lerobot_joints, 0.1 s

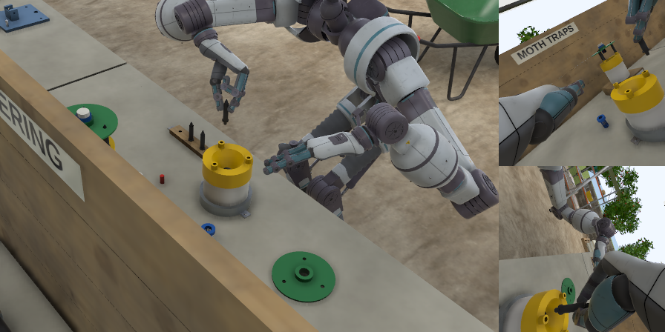R joints 123 17 -62 95 108 -65 -64, 680 229 265, 35 45 -82, -66 74 13, 0, tips 21 44 153, 24 72 155, 9 55 79. L joints 25 61 44 130 70 -71 12, 598 491 175, 40 -6 -91, -90 14 -41, 34, tips 72 -128 92, 37 -174 124, 6 -190 126. Torso joints 273. Camera 1360 1361 1159, -43 -63 -64, -86 51 8
{"right_j1.pos": 122.6, "right_j2.pos": 17.2, "right_j3.pos": -62.1, "right_j4.pos": 95.1, "right_j5.pos": 107.5, "right_j6.pos": -65.4, "right_j7.pos": -64.1, "right_grip.pos": 0, "right_thumb_x.pos": 21.4, "right_thumb_y.pos": 43.5, "right_thumb_z.pos": 153.1, "right_index_x.pos": 24.1, "right_index_y.pos": 71.9, "right_index_z.pos": 155.1, "right_middle_x.pos": 8.6, "right_middle_y.pos": 55.0, "right_middle_z.pos": 78.8, "left_j1.pos": 24.6, "left_j2.pos": 60.7, "left_j3.pos": 44.0, "left_j4.pos": 129.9, "left_j5.pos": 70.4, "left_j6.pos": -70.6, "left_j7.pos": 11.7, "left_grip.pos": 28, "left_thumb_x.pos": 72.1, "left_thumb_y.pos": -127.9, "left_thumb_z.pos": 91.6, "left_index_x.pos": 37.2, "left_index_y.pos": -174.0, "left_index_z.pos": 123.8, "left_middle_x.pos": 6.4, "left_middle_y.pos": -189.8, "left_middle_z.pos": 125.8, "t1.pos": 272.9}

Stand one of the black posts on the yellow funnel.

{"right_j1.pos": 123.1, "right_j2.pos": 11.9, "right_j3.pos": -64.0, "right_j4.pos": 92.0, "right_j5.pos": 105.3, "right_j6.pos": -63.0, "right_j7.pos": -63.5, "right_grip.pos": 0, "right_thumb_x.pos": 23.2, "right_thumb_y.pos": 56.4, "right_thumb_z.pos": 149.3, "right_index_x.pos": 26.1, "right_index_y.pos": 59.0, "right_index_z.pos": 151.1, "right_middle_x.pos": 8.6, "right_middle_y.pos": 55.1, "right_middle_z.pos": 78.8, "left_j1.pos": 24.7, "left_j2.pos": 60.7, "left_j3.pos": 44.1, "left_j4.pos": 129.9, "left_j5.pos": 70.5, "left_j6.pos": -70.6, "left_j7.pos": 11.7, "left_grip.pos": 29, "left_thumb_x.pos": 72.1, "left_thumb_y.pos": -127.9, "left_thumb_z.pos": 91.6, "left_index_x.pos": 38.0, "left_index_y.pos": -177.2, "left_index_z.pos": 119.8, "left_middle_x.pos": 6.1, "left_middle_y.pos": -189.4, "left_middle_z.pos": 126.0, "t1.pos": 272.0}
